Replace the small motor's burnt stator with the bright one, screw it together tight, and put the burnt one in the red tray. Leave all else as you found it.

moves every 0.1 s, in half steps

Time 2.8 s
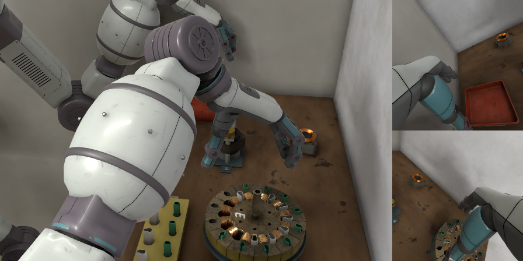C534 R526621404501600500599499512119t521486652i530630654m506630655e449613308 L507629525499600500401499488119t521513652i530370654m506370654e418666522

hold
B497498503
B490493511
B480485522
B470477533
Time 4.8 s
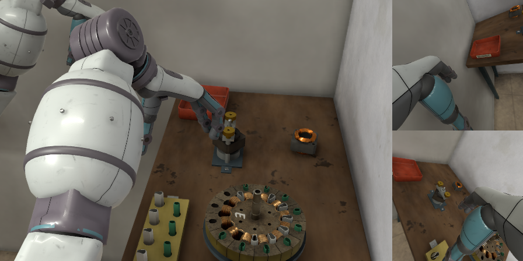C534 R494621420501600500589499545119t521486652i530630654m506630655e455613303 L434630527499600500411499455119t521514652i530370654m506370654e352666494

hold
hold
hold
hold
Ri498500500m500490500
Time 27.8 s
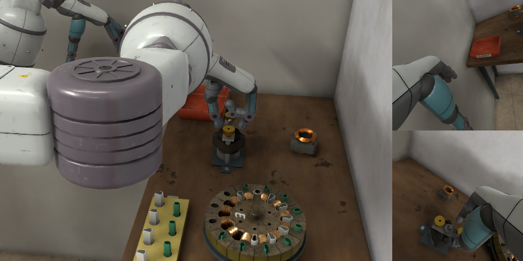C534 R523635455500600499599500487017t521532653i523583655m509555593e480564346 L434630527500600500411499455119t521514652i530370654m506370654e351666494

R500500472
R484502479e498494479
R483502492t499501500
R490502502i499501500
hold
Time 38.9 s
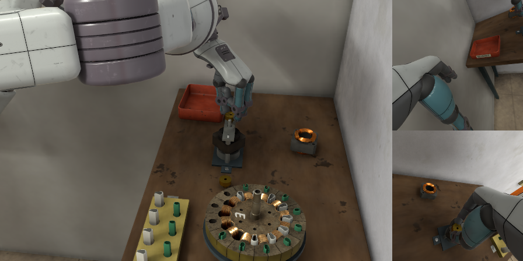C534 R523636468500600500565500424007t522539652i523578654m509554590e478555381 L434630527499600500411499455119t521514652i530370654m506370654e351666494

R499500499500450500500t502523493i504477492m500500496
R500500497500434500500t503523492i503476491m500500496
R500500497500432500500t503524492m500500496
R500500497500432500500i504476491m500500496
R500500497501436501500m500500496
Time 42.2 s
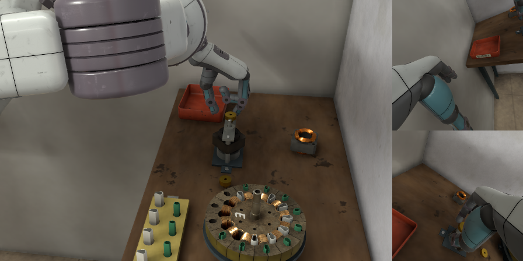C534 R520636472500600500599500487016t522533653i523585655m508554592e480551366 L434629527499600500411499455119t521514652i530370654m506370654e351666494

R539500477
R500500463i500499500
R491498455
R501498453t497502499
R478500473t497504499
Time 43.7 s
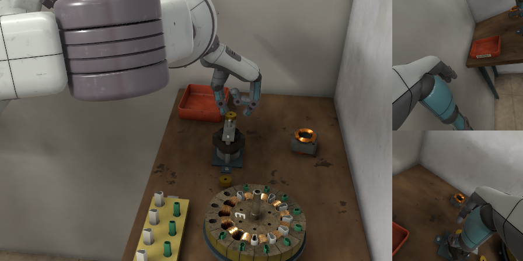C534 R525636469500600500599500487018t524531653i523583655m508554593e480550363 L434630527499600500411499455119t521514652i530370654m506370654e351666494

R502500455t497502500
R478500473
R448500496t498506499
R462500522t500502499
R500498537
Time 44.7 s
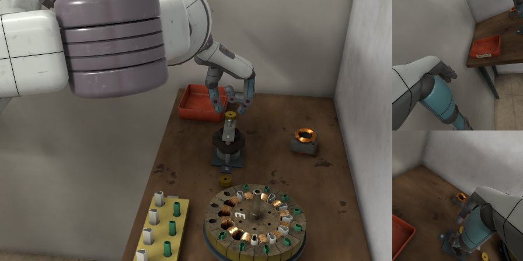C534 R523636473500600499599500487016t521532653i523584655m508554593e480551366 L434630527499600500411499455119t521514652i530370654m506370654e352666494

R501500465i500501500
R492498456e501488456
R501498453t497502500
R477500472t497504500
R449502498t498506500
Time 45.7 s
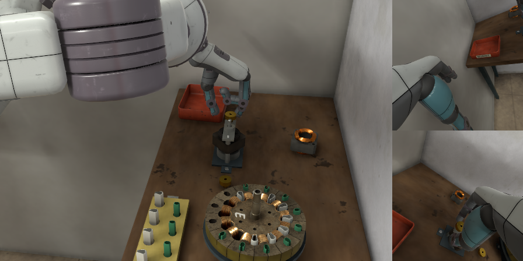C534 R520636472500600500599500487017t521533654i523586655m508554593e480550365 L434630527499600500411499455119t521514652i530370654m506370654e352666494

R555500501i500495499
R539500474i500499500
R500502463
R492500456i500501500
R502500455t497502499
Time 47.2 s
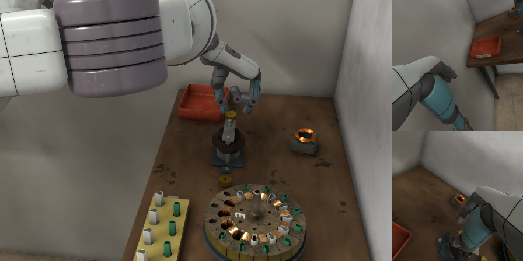C534 R526636471500600499599500487016t522532653i523583654m508554593e480551365 L434630527500600500411499455119t521514652i530370654m506370654e351666494

R492500456
R501500453t497502500
R477500472t497504499
R449500498t498506499
R462500524t499503500
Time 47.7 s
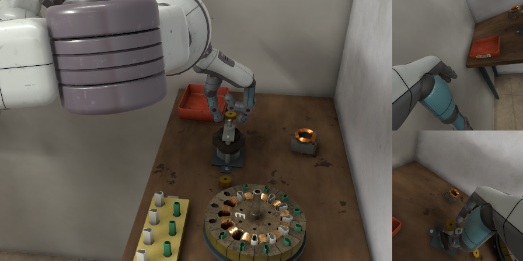C534 R520636463500600500599500487017t521532653i523584654m508554593e480550357 L434629526499600500411499455119t521514652i530370654m506370654e351666493

R503498534t500501500
R522502527t501499500i500497500
R520504511
Ri500497500
Ri500499500
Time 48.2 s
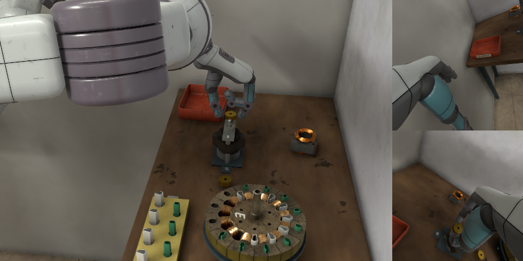C534 R522636468500600500599500487016t521532653i523584655m508554593e480551361 L434630527499600500411499455119t521514652i530370654m506370654e351666494

hold
hold
R494500503
R489500506
R485500519
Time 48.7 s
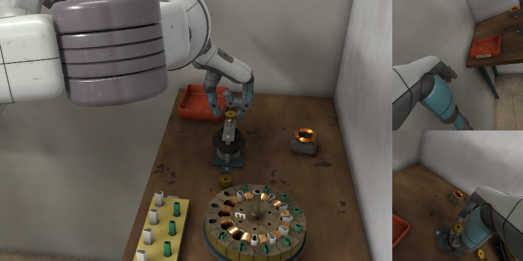C534 R521636468500600500599500487016t521532653i523584655m508554593e480551362 L434630527499600500411499455119t521514652i530370654m506370654e351666494

R488500530
R517500522
R547500504
R534500480e500492483
R502500466e501490467
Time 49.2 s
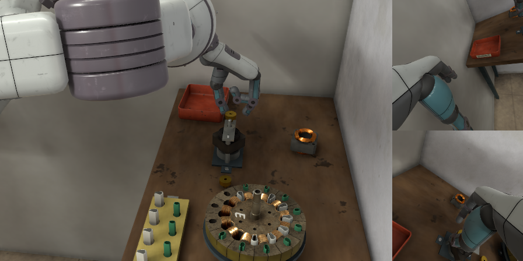C534 R526636471500600499599500487016t522532653i523584655m508554593e480551365 L434630527499600500411499455119t521514652i530370654m506370654e351666494

R492496459
R500500458
R481498476t497503500
R456500499t498504500
R468500522t499502500
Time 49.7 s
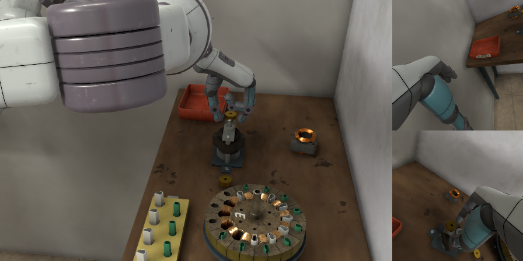C534 R521636464500600500599500487017t521532653i523584655m508554593e480550357 L434629526499600500411499455119t521514652i530370654m506370654e352666494

R498498534
R505500541t501500500
R498500542
R520500522i501496499
R547500501
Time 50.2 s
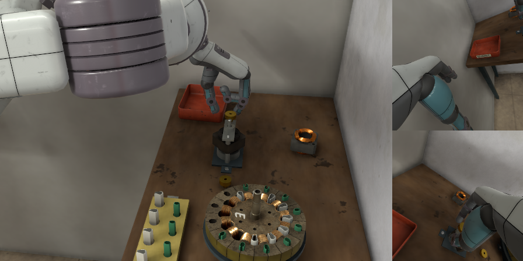C534 R521636473500600500599500487016t521533653i523584655m508554593e480551366 L434630527499600500411499455119t521514652i530370654m506370654e352666494

R534500477i500499500
R501502467i499501501
R494500460
R501500459
R480500475t497503499
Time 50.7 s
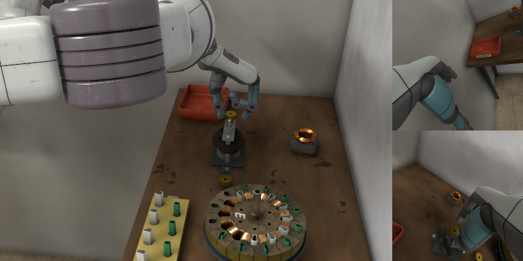C534 R525636465500600500599500487020t522529654i522584655m508554593e480551359 L434629527500600500411499455119t521514652i530370654m506370654e352666494

R456500496t498504499e499488493
R468500522i500499499
R498498534t501500500
R505502541t501500500
R499500541
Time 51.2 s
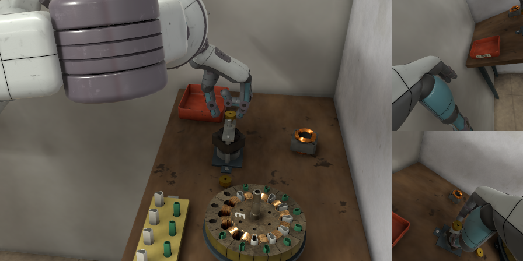C534 R520636469500600500599500486018t521532653i522587655m508554593e480550362 L434630527499600500411499455119t521514652i530370654m506370654e351666493

R521500524i501495499
R547500501
R532500478i500499500
R498500470i500501500
R481502479
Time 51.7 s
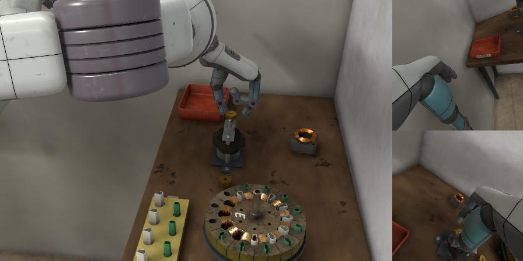C534 R525636469500600500599500487017t523531653i523583654m508554593e480550363 L434630527499600500411499455119t521514652i530370654m506370654e351666493

R482504490t498501500
hold
hold
hold
hold
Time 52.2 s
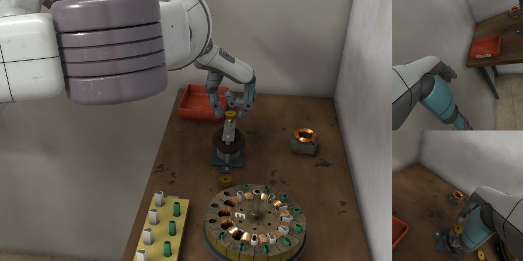C534 R523636468500600500599500487016t521532653i523584654m508554593e480550362 L434630527499600500411499455119t521514652i530370654m506370654e351666493

R492498500
R486496503
R480496520
R483498534i499499500
R519500524
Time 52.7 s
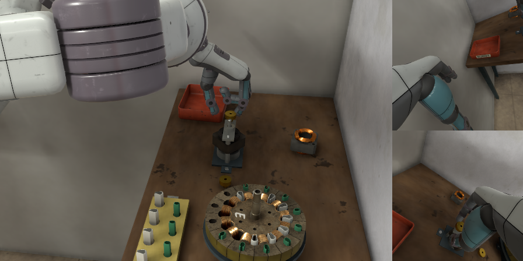C534 R520636471500600500599500487018t521532653i523586655m508554593e480550364 L434629527499600500411499455119t521514652i530370654m506370654e351666493

R555500501i500497500
R539500477
R498502467
R476502476
R479502488
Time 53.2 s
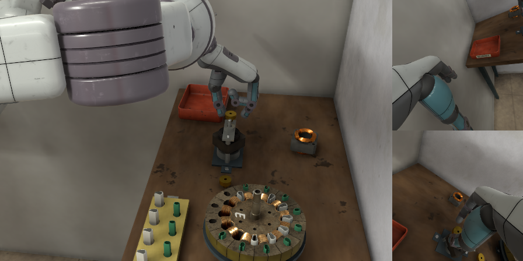C534 R524636469500600500599500487018t523531654i523584655m508554593e480551362 L434630527499600500411499455119t521514652i530370654m506370654e351666493

hold
hold
R501502501
hold
R497500500
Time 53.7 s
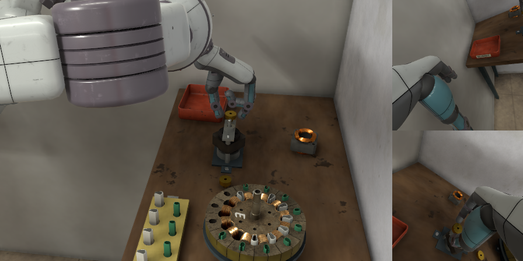C534 R523636468500600500599500487017t521532653i523584655m508554593e480551361 L434630527499600500411499455119t521514652i530370654m506370654e351666493

R493498501
R487496504
R485496519
R488498530
R516500521
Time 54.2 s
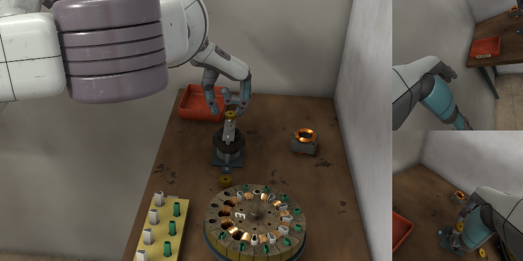C534 R520636470500600500599500487018t521532653i523586655m508554593e480551364 L434629527499600500411499455119t521514652i530370654m506370654e351666493

R544500501e500500506
R532500481e500492486
R500500472e501494473
R481500479e501498476
R482504490e501504490
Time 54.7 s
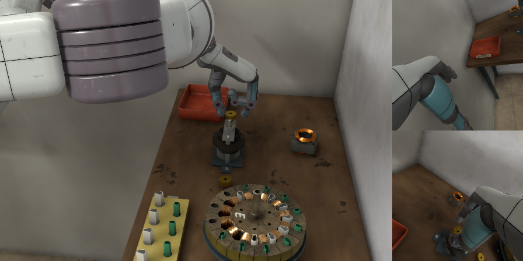C534 R524636468500600500599500487017t522531654i523584655m508554593e480550362 L434630527499600500411499455119t521514652i530370654m506370654e352666494

R490502502e500500497
Re500500500
R500502500
hold
hold
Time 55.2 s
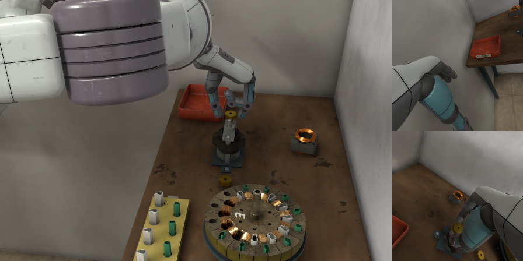C534 R522636468500600500599500487017t521532653i523584655m508554593e480550361 L434629527499600500411499455119t521514652i530370654m506370654e352666494

hold
R500500500500546500500
R501500501500592500500
R499500504500616500500
R499500504499610499500e483518612
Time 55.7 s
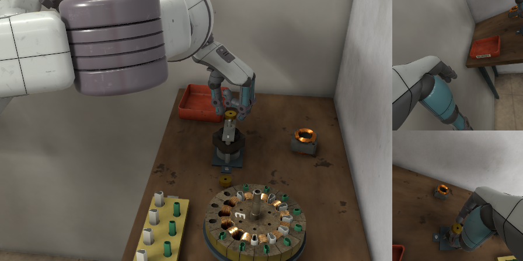C534 R522636468500600501580501440017t521532653i523584655m508554593e479554375 L434629527499600500411499455119t521514652i530370654m506370654e352666494

R499498501496572499500
hold
R499500496497506500500
Rt500502500i500499500
Rt500505500i500495500
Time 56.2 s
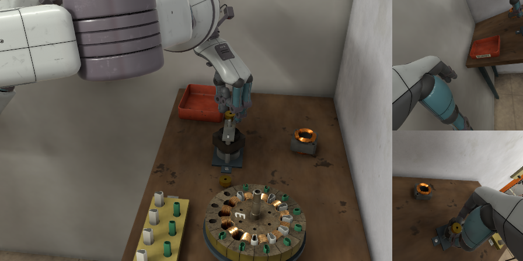C534 R522636468500600500557500418016t521532653i523584655m508554593e477555384 L434629527499600500411499455119t521514652i530370654m506370654e352666494

Rt500505500
Rt500505500i500495500
Rt500505500i500500499
Rt500505500
Rt500504499i501494499m500500499
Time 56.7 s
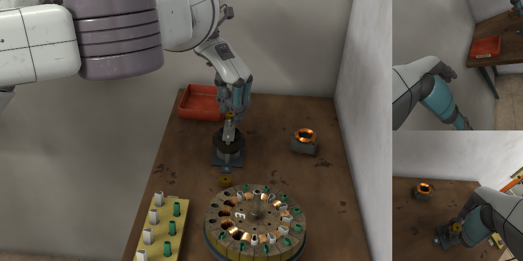C534 R522636468500600500557500418010t521538654i523582655m508554593e477555384 L434629527499600500411499455119t521514652i530370654m506370654e352666494

Rt501508497i502487498m500500496
R500500500500494500500t501512496i503483496
R500500500501458501500m500500496
R500500500501420501500t501514496i502485496m500500496
R500500500501400501500m500500496e512462405
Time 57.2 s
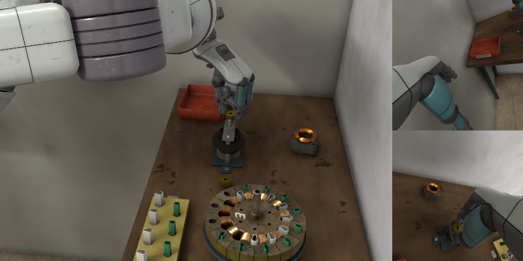C534 R522636468500600499577500437007t520539653i524579655m508554588e478552377 L434630527499600499411499455119t521514652i530370654m506370654e352666494

R500500500501398501500t503513496m500500496
R500500500501396501500m500500496
R500500500503396500500
R499500499504396501500m500500496
R499500499503398503500
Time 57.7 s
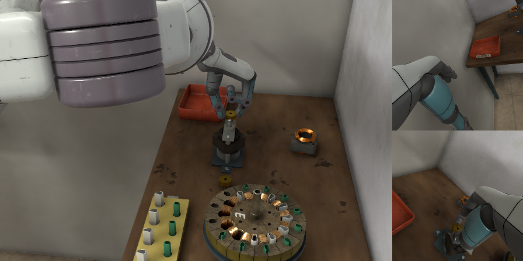C534 R522636468501600498597500523008t521538653i524579655m509554582e480548353 L434630527500600499411499455119t521514652i530370654m506370654e351666493

R500500500503408503500e495492434
R501502501503422503500m500501498e494482455
R500500500503434503500
R501498499503458503500
R503496500
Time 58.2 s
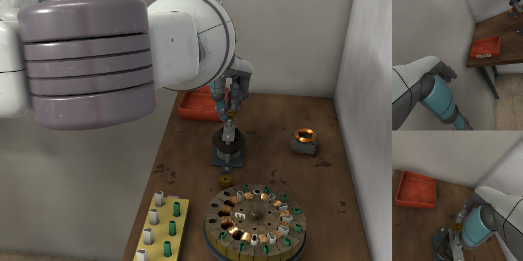C534 R522635468501600499564500577008t521538653i524578655m509555579e479546342 L434629527500600500411499455119t521514652i530370654m506370654e352666494

R503494500
R500492500t503510498i501491498
Rt502506499i500494499
hold
Ri501493498m500500501
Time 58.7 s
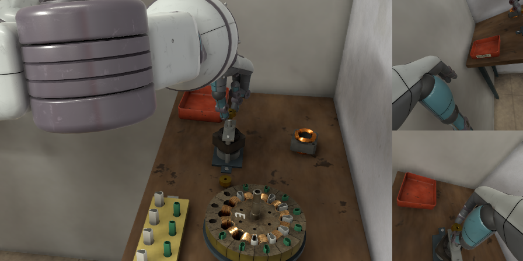C534 R522634468500600500563500577009t522538653i523579655m509555579e479546341 L434629527500600500411499455119t521514652i530370654m506370654e352666494

hold
R500498500
R500488500500502500500
R500472503500506500500
R506452511500516500500
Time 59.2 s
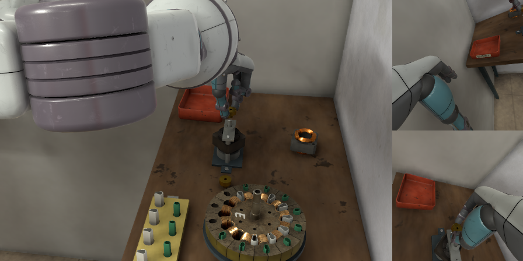C534 R522632468500600500565500576009t522538653i523579655m509555579e478545341 L434630527499600500411499455119t521514652i530370654m506370654e352666494

R512444525500524500500
R525468552499530499500t501508498
R533506575499534499500e505498598
R533546575499538499500e505518609
R529572559500538497500t501509498i501491498e502532595
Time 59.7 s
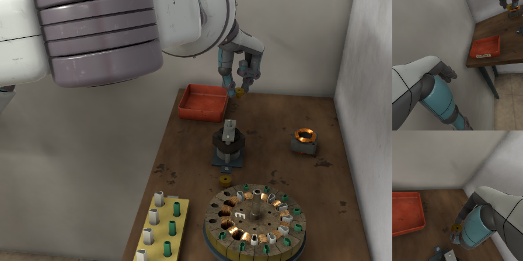C534 R528628481499600500583501556009t522538653i523579655m509555579e479543358 L434630527499600500411499455119t521514652i530370654m506370654e352666494

R516592532500536497500t501510497i501490497m500500499e501542571
R506600511501534499500t502512497i502488497
R500592500500528497500t502513497i502487497
R500572500500520497500t502514496i502486496
R500548500500512497500
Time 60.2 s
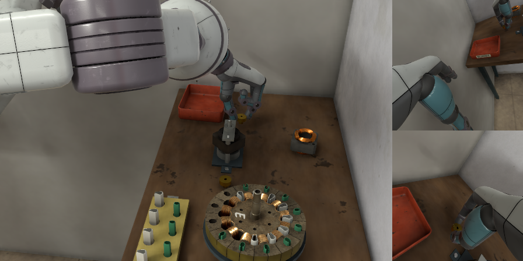C534 R531650485500600500595500532008t522538653i523579655m509555579e479554372 L434629527499600500411499455119t521514652i530370654m506370654e352666494

R500530500t501510497i501490497
R497520500500502500500t501506499i501494499
R499516499
Rm500500501
R501504499i501493498
